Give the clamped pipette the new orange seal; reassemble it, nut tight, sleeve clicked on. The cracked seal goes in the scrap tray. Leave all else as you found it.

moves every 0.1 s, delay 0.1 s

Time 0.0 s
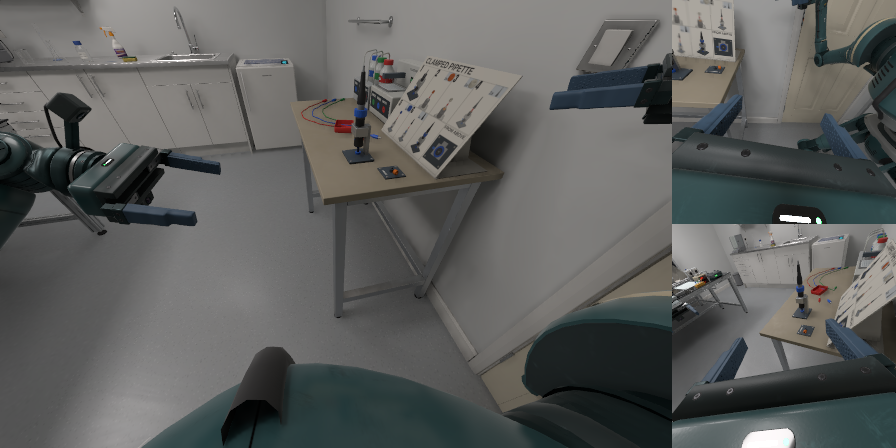C542 R586518343432526569570497571110e620575278 L455548319597524510508507401110e383571251

hold
R500499500 L500499500
R500495500e500495500 L500495500e500495500
R500489500e500489500 L500489500e500489500
R500484500e500484500 L500484500e500484500
R500481500e500481500 L500481500e500481500
R500476500e501477500 L500477500e500478501
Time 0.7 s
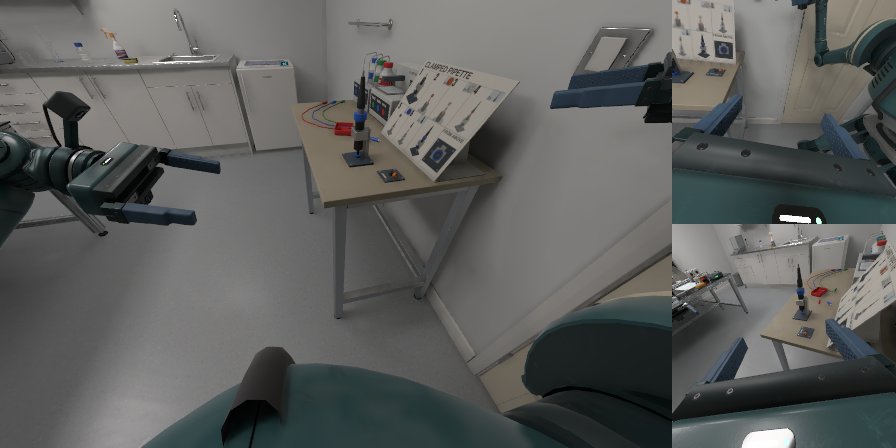C542 R586518343432526569570497571110e620574278 L455548319597524510508507401110e383570251

R500474500e502474501 L500474500e500476502
R500476500e501476500 L500476500e500478501
R500478500e500478500 L500477500e500478500
R500478500e500478500 L500478500e500478500
R500478500e500478500 L500478500e500478500
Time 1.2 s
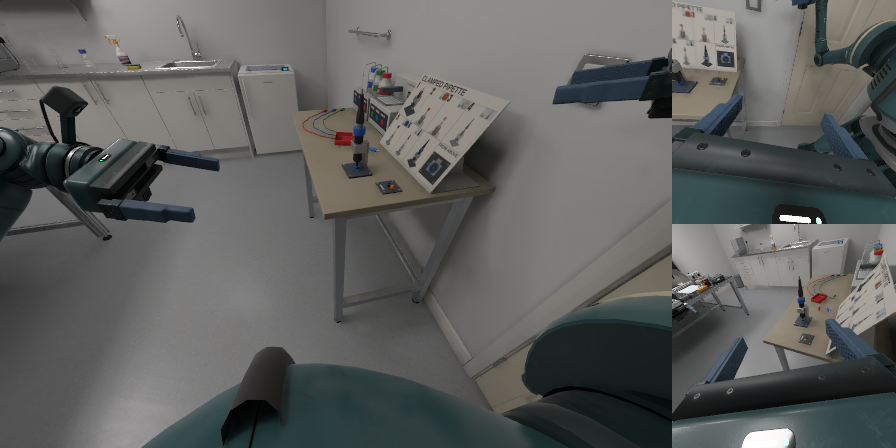C542 R586517343432526569570497571110e620573278 L455546320597524510508506401110e384570252

R500478500e500478500 L500478500e500478500
R500480500e499480500 L500479500e500479499
R500479500e500479500 L500479500e500479500
R500479500e500479500 L500480500e500479500
R500479500e500479500 L500479500e500479500
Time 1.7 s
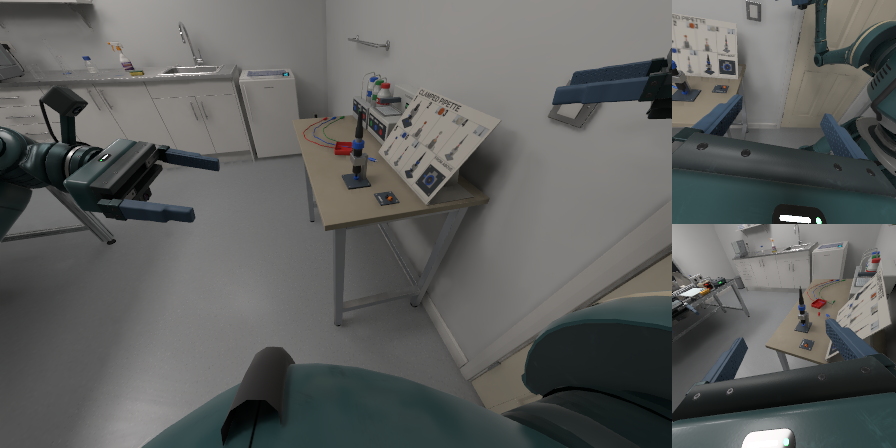C542 R586517343432526569570497571110e620573278 L455546320597524510508507401110e384570252

R500480500e499480500 L500480500e500479499
R500478500e500478500 L500477500e500478500
R500477500e501477500 L500477500e500478500
R500479500e500479500 L500479500e500479500
R500480500e500480500 L500480500e500479500
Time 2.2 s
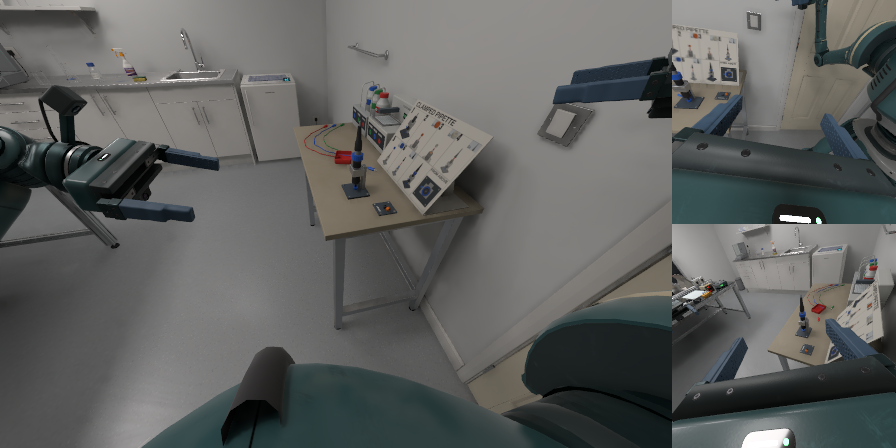C542 R586517343432526569570497571110e621573278 L455546320597524510508507401110e383570252

R500480500e500480500 L500480500e500480499
R500480500e500480500 L500480500e500480500
R500480500e500480500 L500480500e500480500
R500480500e499480500 L500480500e500480500
R500481500e499481500 L500481500e500480499
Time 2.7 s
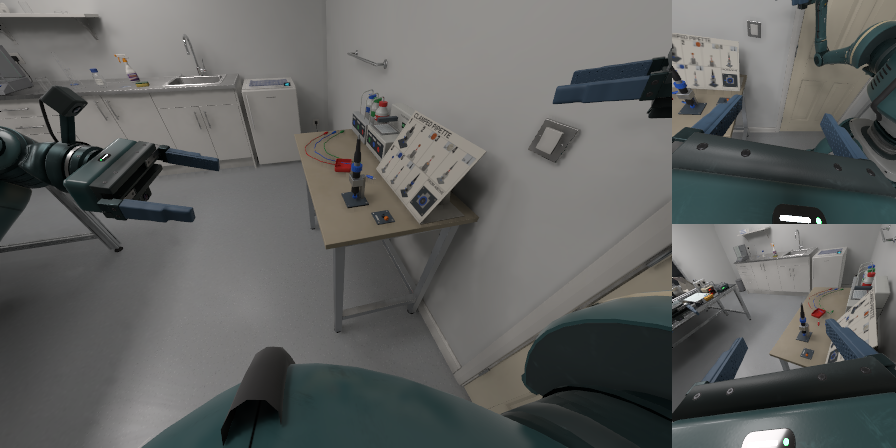C542 R586517343432526569570497571110e620572278 L455546320597524510508507401110e383569252

R500484500e498484499 L500484500e500481498
R500488500e498488499 L500488500e500485498
R500493500e498493500 L500493500e500491499
hold
hold
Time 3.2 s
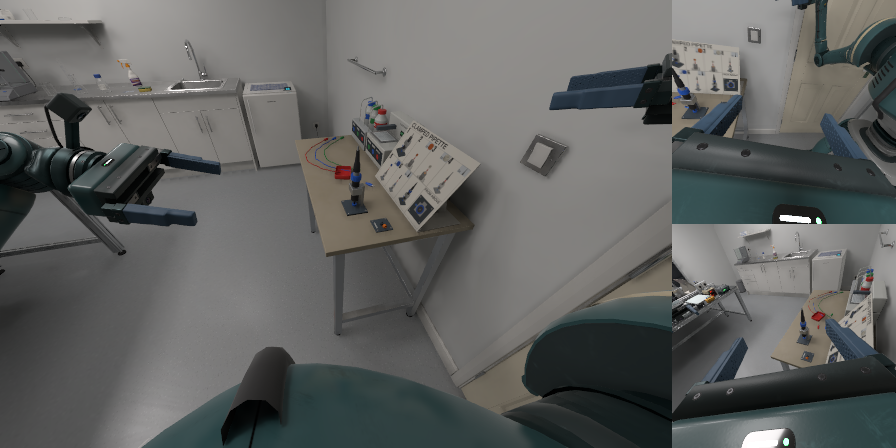C542 R586519343432526569570497571110e619575278 L455548319597524510508507401110e384571251

R500499500
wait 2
B501501500
B506503499
B514507498
B523511496
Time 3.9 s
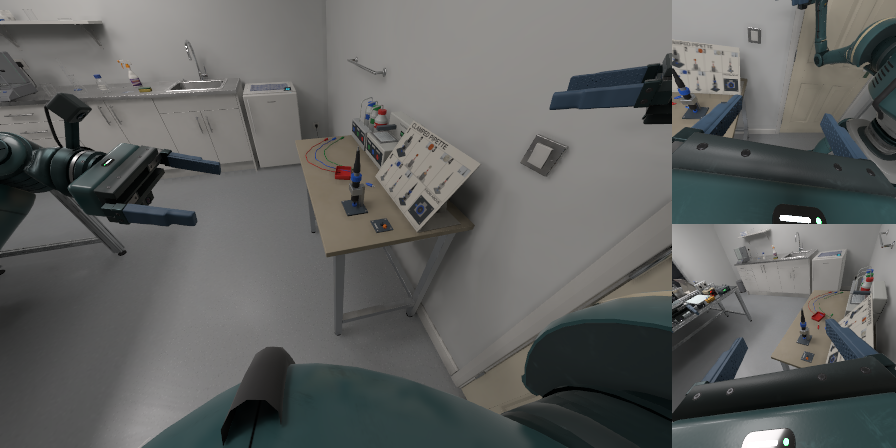C542 R586518343432526569570497571110e619575279 L455548320596524510508507401110e382571253

B531515495
B538518494
B544521493
B550524492
B555527492
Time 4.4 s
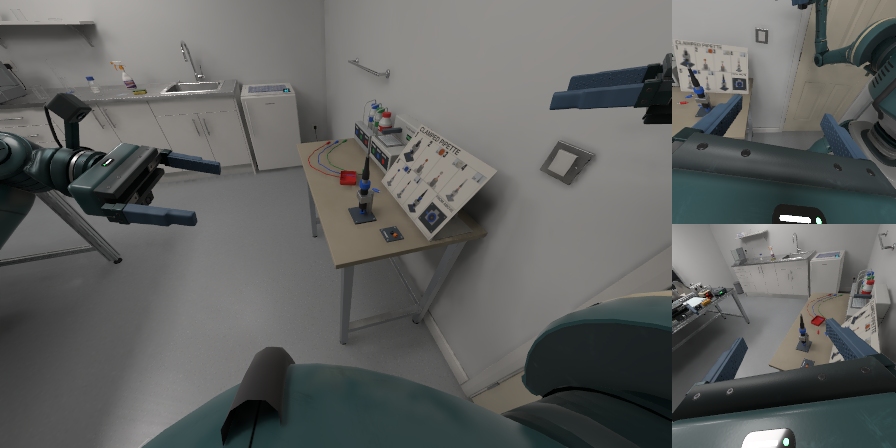C542 R586518343432526569570497571110e619575278 L455548320596524510508507401110e383571252

B559529491
B562530490
B563530490
B565531490
B565532490
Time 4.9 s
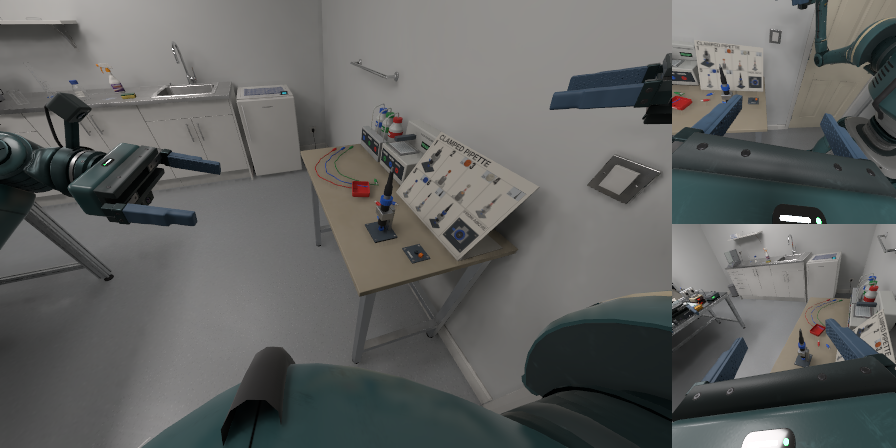C542 R586518343432526569570497571110e620575278 L455548320597524510508507401110e383571251

B564531489
B562530490
B559528491
B555526492
B550524492
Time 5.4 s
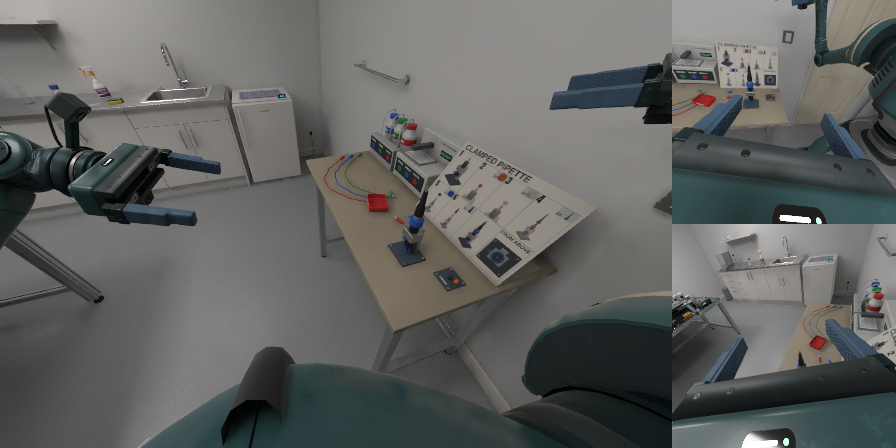C543 R586518343432526569570497571110e620575278 L455548319597524510508507401110e384571251

B544522493
B538519494
B531515495
B523511496
B515507497
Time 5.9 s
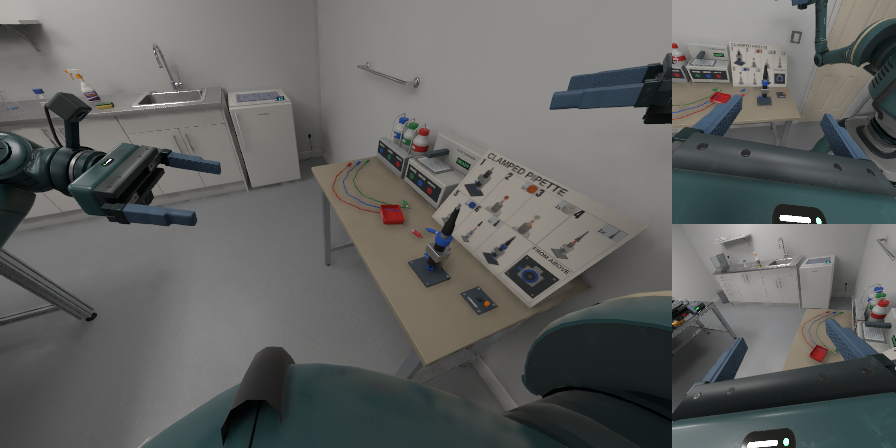C543 R586518343432526569570497571110e620575278 L455548319597524510508506401110e384571251

hold
B503502496
B507505489
B514509478
B521513467
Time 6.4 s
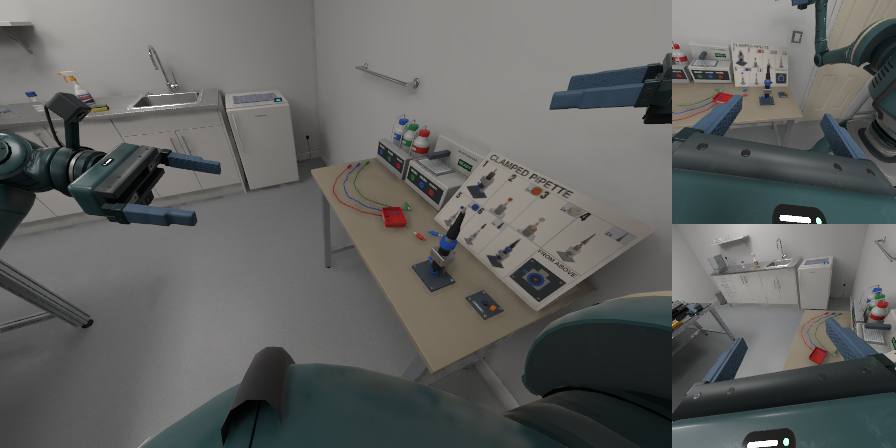C542 R586518343432526569570497571110e619575278 L455548320596524510508507401110e382571254

B527517457
B532520449
B537523441
B541525434
B545526428
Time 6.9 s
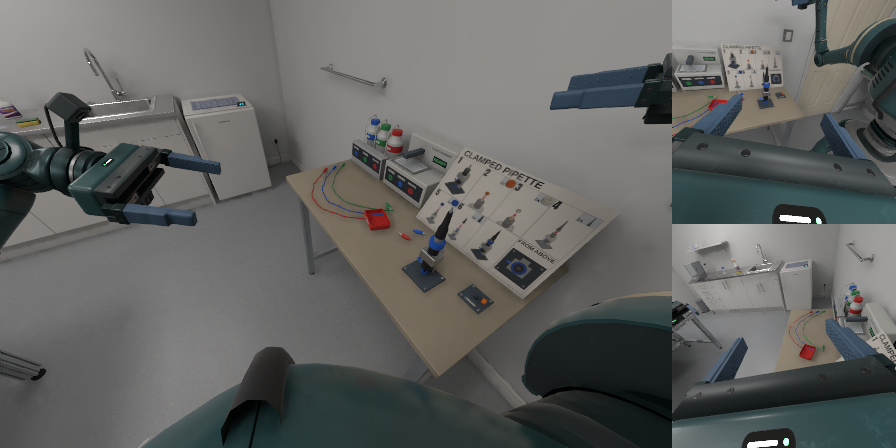C542 R586518343432526569570497571110e619575277 L455548320597524510508507401110e382571256

B548528423
B551529420
B552530418
B552530417
B552529418
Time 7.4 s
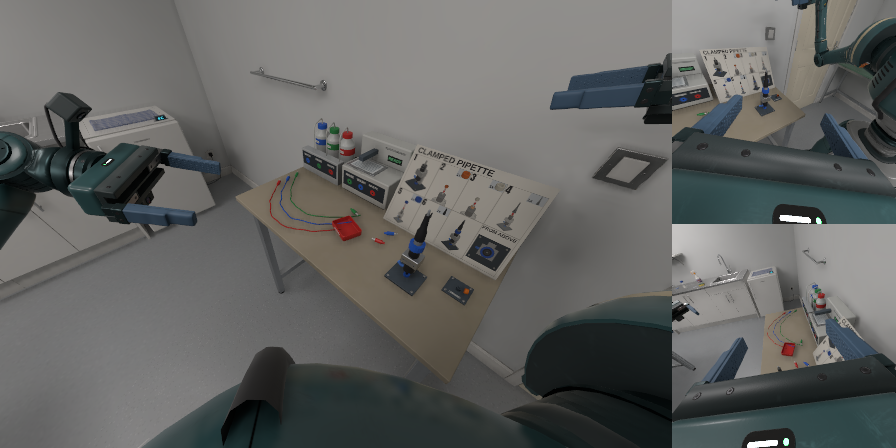C542 R586518343432526569570497571110e619575277 L455548320597524510508507401110e382571257

B551529419
B549528422
B545527427
B542525433
B537522440
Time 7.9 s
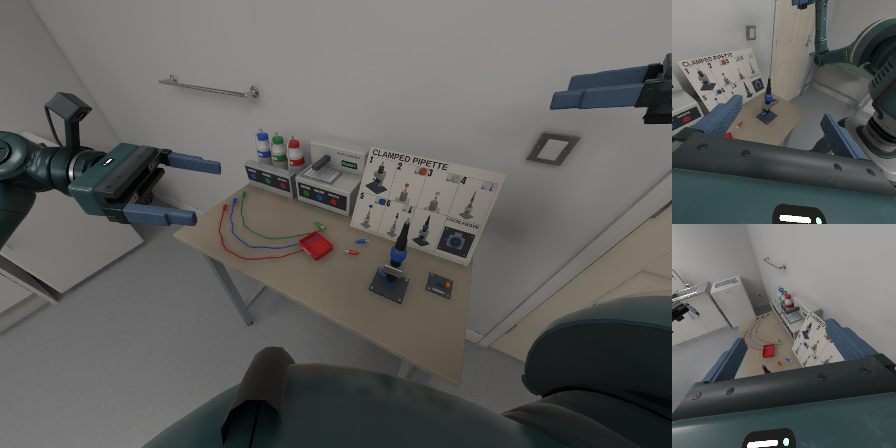C543 R586518343432526569570497571110e620575278 L455548320597524509508506401110e384571251

B532519448
B527517456
B522514465
B515510475
B508505486
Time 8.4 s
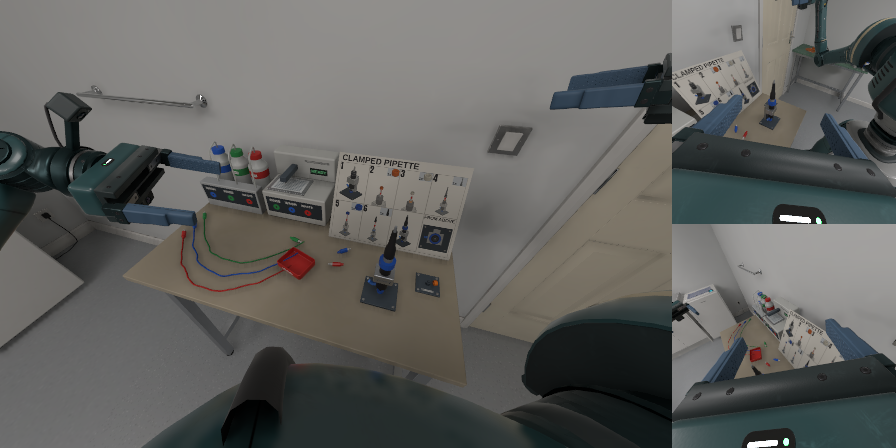C543 R586518343432526569570497571110e620575278 L455548319597524509508506401110e383571253

hold
hold
hold
hold
hold
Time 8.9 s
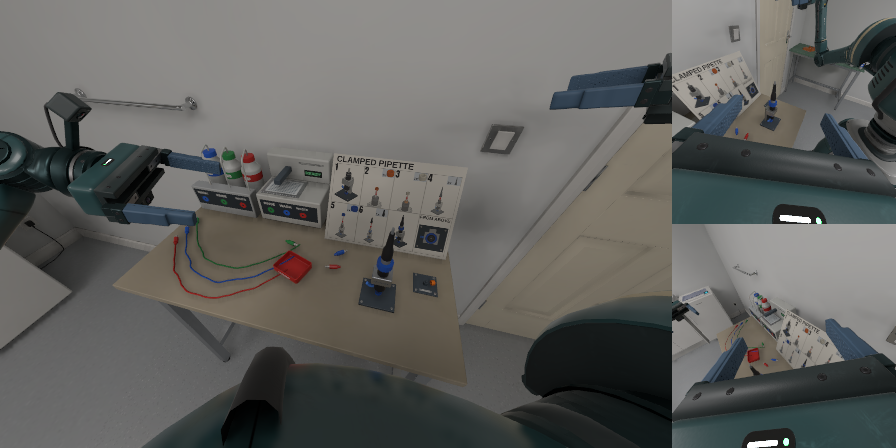C542 R586518343432526569570497571110e620575278 L455548320597524510508507401110e383571251

hold
R495512497499498498460 L511509501500499501460
R489526493497497497460 L522520504499498501460
R484540490496495495460 L533530506498498502460
R482547488495494494460 L538534506498497503460
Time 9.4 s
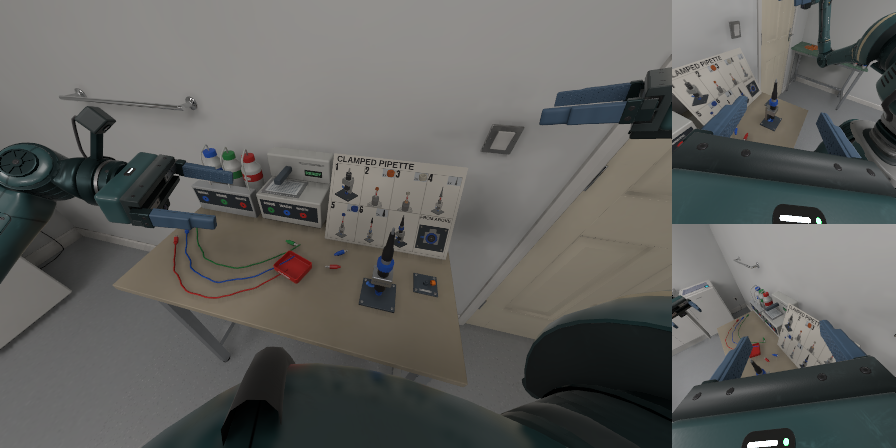C542 R583525341431530566568497573090e618578277 L461553321596526511510506401093e385572252

R480551487494493494460 L542537506499496503465
R480552487494493494465 L542538507499496502500
R480552487495493493500 L542538507499497503500
R480552487495493493500 L542538507498496503500
R480551486494493493500 L542538506498496503500
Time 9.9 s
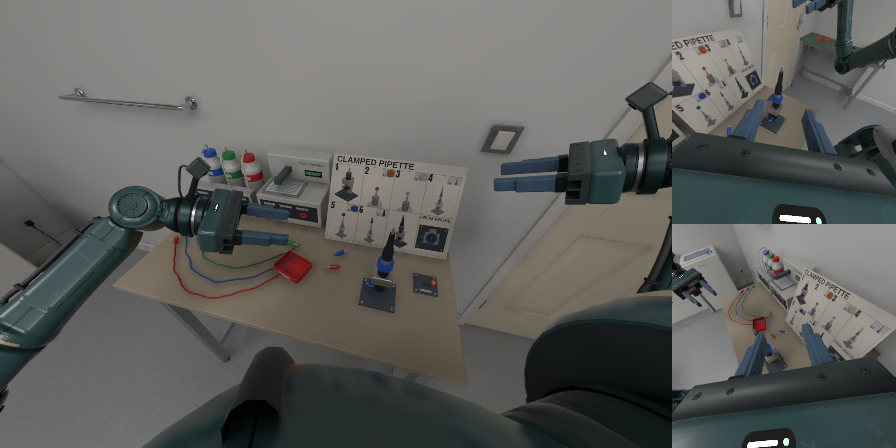C542 R572552335428543554558496581045e610593268 L483573324594531516515504401054e392580256

R480551486494493493500e494512468 L542538506498496503500
R480551487494493493500e497509467 L542538507499496503500
R480552487494493493500 L542538507499496503500
R481551487495493494500 L542539507498496503500
R482548487495494494500 L541537507498496503500
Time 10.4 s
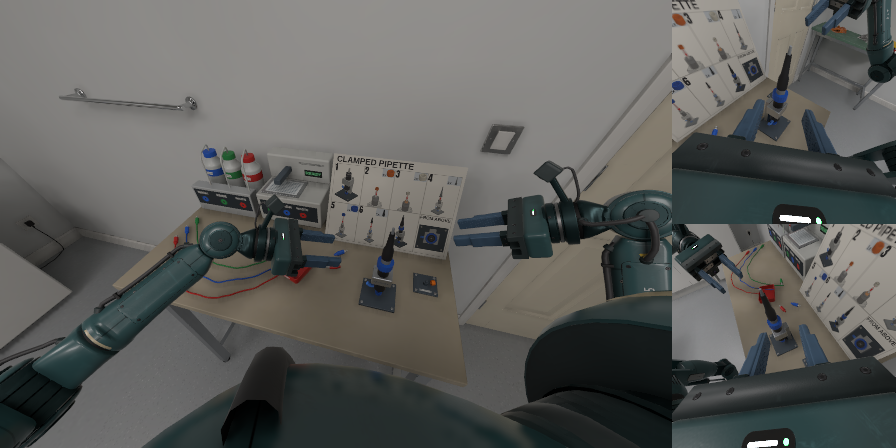C542 R561582327428558539546498589042e604601251 L508595328591536521522501403054e407590263

R485540489496495495500 L540534507499497502500
R488530491496496496500 L537528508499498502500
R494516495 L532521508
R498506499499499499500 L526514507e521502509
L515508504e511500506
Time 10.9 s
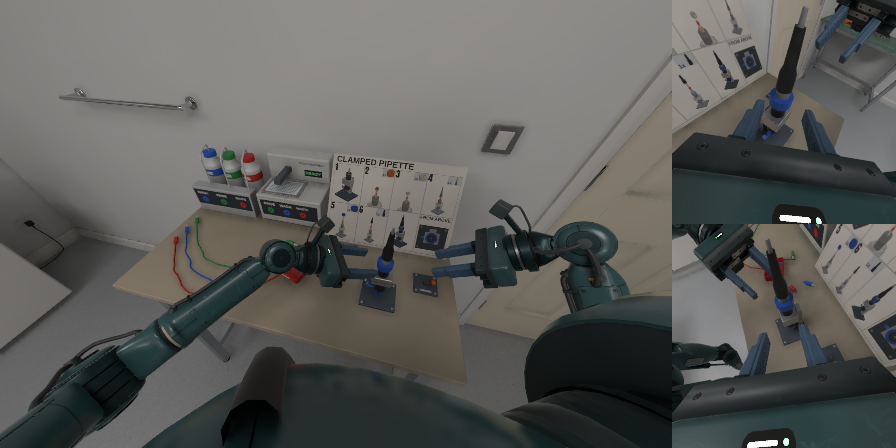C542 R556595324430564532541500591042e601603245 L525607331589539523525500403054e420594267

hold
hold
hold
hold
L506503502
L513506505
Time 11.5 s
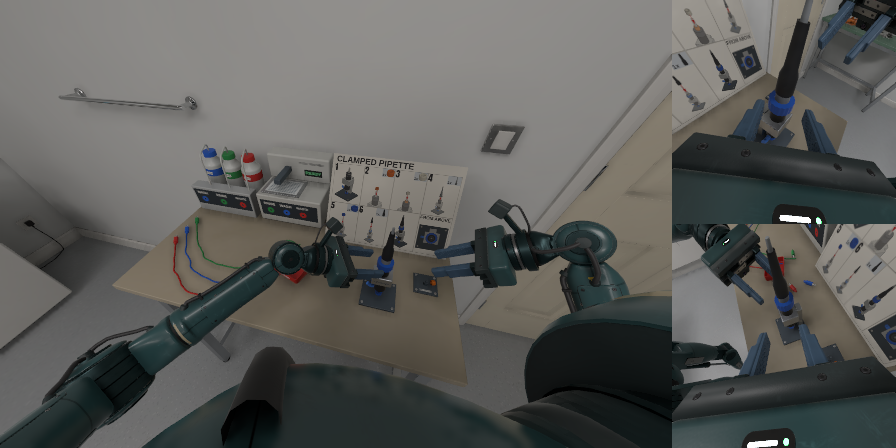C542 R556595324430564531541500591042e602603245 L528609333589539523525500403054e424594269

L516508506
L516508506
L515508505
L514507505500499500500
L509505503
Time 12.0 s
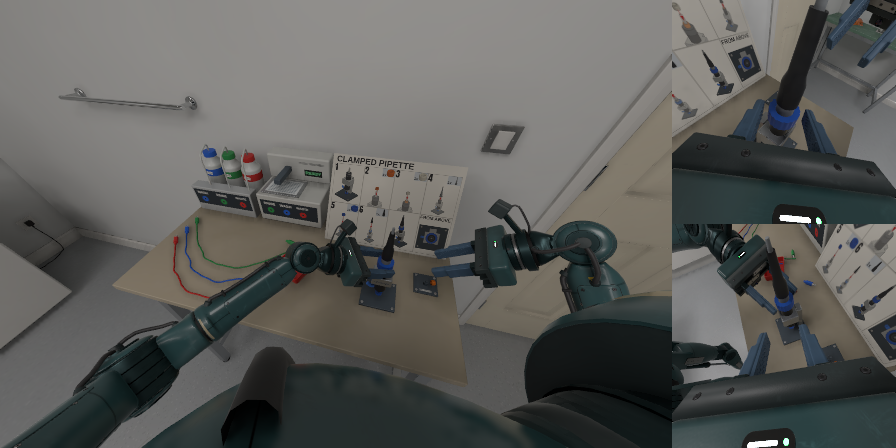C542 R556595324430564531541500591042e602603245 L535612335589539523525500403054e431594271

hold
hold
L499499500501500500460
L500500500501500500460
L500500500500500500460
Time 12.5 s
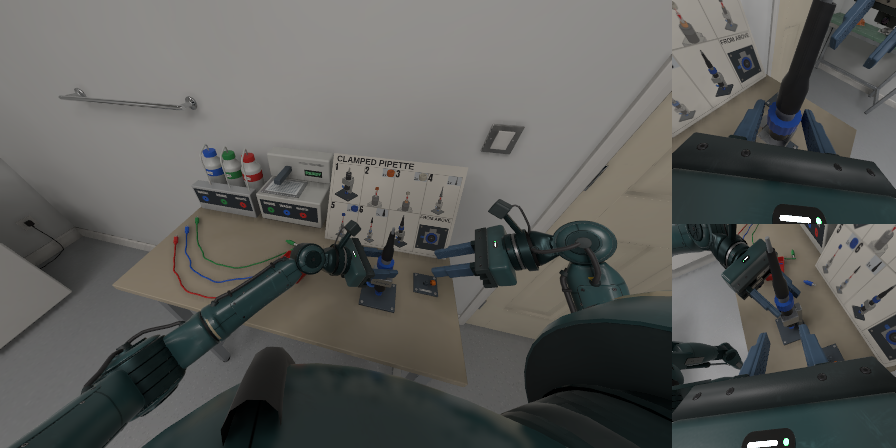C542 R556595324430564531541500591042e602603245 L537613336589539524526500403043e433595271

L500500500500500500460
L500500500500500500490
L500500500500500500490
L500500501500499500490
L500500501500492500500
L500500502500485500500
L500500502500482500500
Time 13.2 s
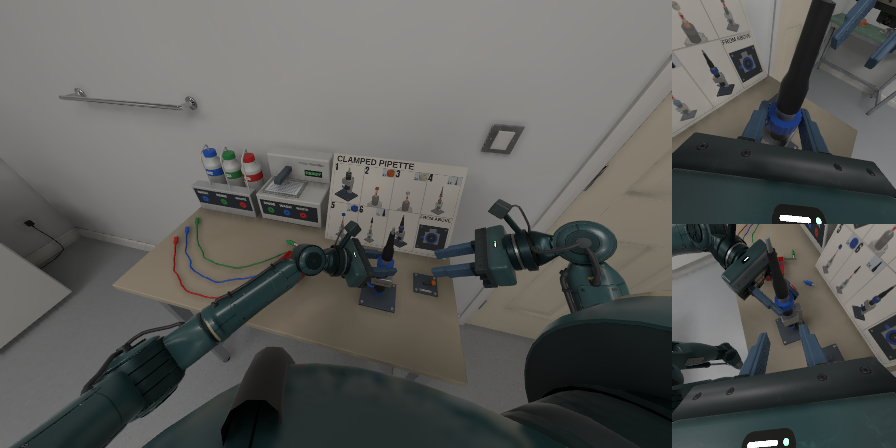C542 R556595324430564531541500591042e602603245 L537613336588539528530500405040e433595271

L500499502500483499500e515523474
L500499502500489499500
hold
R500500500
hold
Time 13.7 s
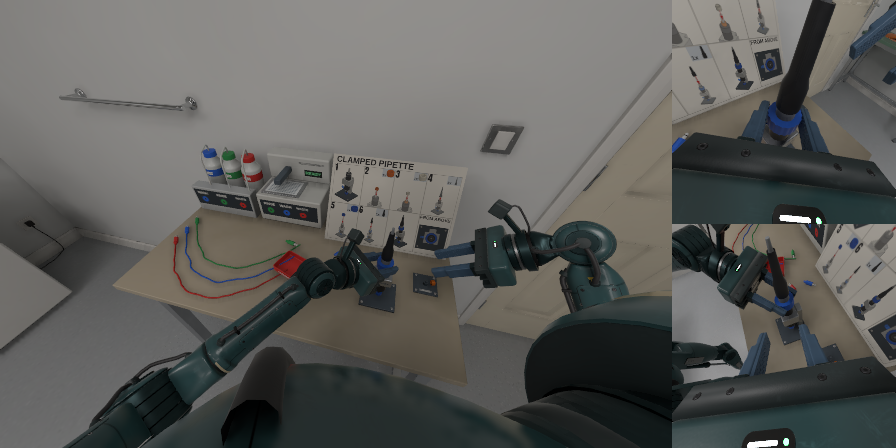C542 R556595324430564531541500591042e602603245 L536613337579539547551500414040e437603263

L500499500500500499510
L500499500500500499506
hold
L501501500
L499501500
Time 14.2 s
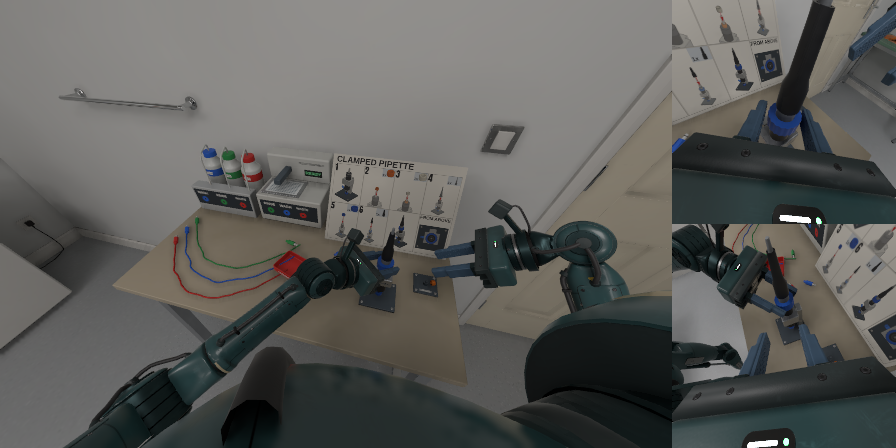C542 R556595324430564531541500591042e602603245 L536613337579539547551500414046e437603262

L493502500e498504494
L488503500e498507490
L499503505e511506493
L512502512e525502500
L521501517e533499504
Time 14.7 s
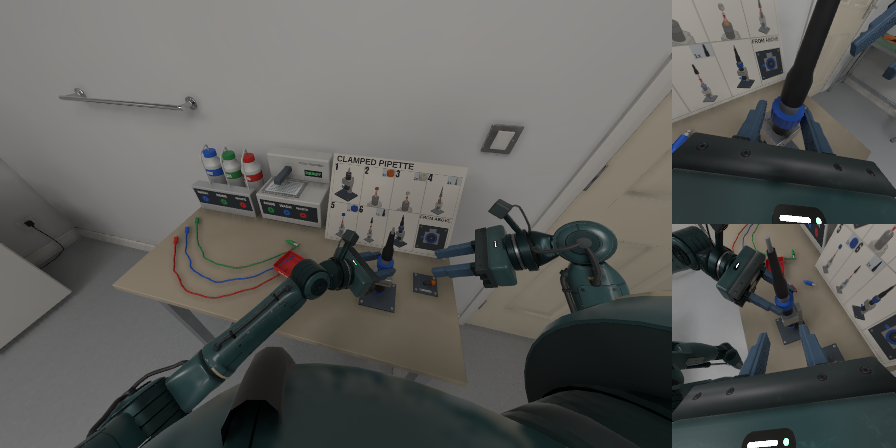C542 R556595324430564531541500591042e602603245 L535614337580539547551500414048e438605260

L522500516e533498504
L517500506
L509500494
L497500486e502510484
L484499485e496513478
